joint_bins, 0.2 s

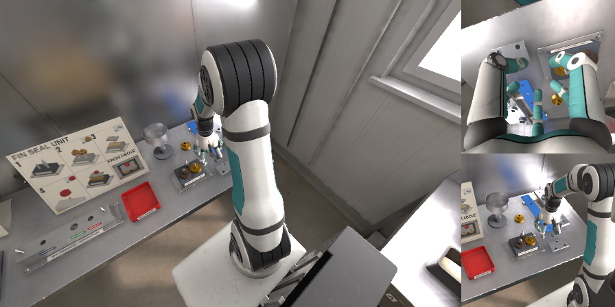R joints 17 20 119 0 41 -33, 494 -132 145, 0 0 -100, 96 27 0, 54, tips 0 -40 147, 41 -13 147, 19 26 147, -19 26 147, -43 -14 147. Torso joints 789. Camera 2 138 831, 49 -40 -77, -63 -78 0

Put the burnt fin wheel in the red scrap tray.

115 129 126 126 129 128 70 128 132 128 123 130 128 127 127 128 129 126 128 134 130 128 128
